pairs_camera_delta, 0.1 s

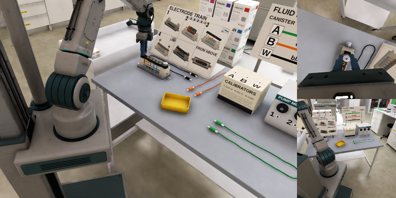R -26 -257 1203, -4 78 62, 34 -58 74, 23. Base. Camera 637, 4 -78 -62

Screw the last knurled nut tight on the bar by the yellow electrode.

position x=+0 y=+0 z=-1 rotation rx=+0.0 ry=-1.5 rz=-1.2 grip=-23
